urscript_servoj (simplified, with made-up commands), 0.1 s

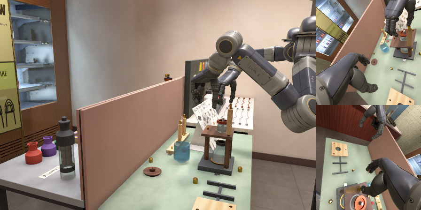R joints 3 83 -87 103 56 -70 51, 371 146 352, 0 0 -100, 62 79 0, 51, tips 15 14 124, 24 80 125, 6 80 125, -10 40 66, -21 39 60. L joints 78 55 -48 100 79 -101 -34, 418 369 383, 0 0 -100, -77 64 0, 72, tips 16 -3 124, 24 -90 126, 7 -90 125, -10 -40 66, -21 -39 59. Torso joints 670. Base. Camera 262 1254 559, 35 -91 -21, -93 -36 1
right: servoj([0.0553, 1.4555, -1.5169, 1.7917, 0.9764, -1.2172, 0.8963])
right: rq_move(121)
right: set_thumb([0.015, 0.014, 0.124])
right: set_index([0.024, 0.080, 0.125])
right: set_middle([0.006, 0.080, 0.125])
right: set_ring([-0.010, 0.040, 0.066])
right: set_little([-0.021, 0.039, 0.060])
left: servoj([1.3560, 0.9665, -0.8336, 1.7462, 1.3732, -1.7630, -0.5855])
left: rq_move(64)
left: set_thumb([0.016, -0.003, 0.124])
left: set_index([0.024, -0.090, 0.126])
left: set_middle([0.007, -0.090, 0.125])
left: set_ring([-0.010, -0.040, 0.066])
left: set_little([-0.021, -0.039, 0.059])
set_torso([0.670])
set_base([0.000, 0.000, 0.0000])

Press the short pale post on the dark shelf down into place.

right: servoj([0.0580, 1.4426, -1.5285, 1.7919, 0.9608, -1.2092, 0.8993])
right: rq_move(122)
left: servoj([1.3555, 0.9669, -0.8336, 1.7431, 1.3730, -1.7624, -0.5875])
left: rq_move(65)
left: set_thumb([0.016, -0.004, 0.124])
left: set_little([-0.021, -0.040, 0.059])
set_base([0.000, 0.000, -0.0002])
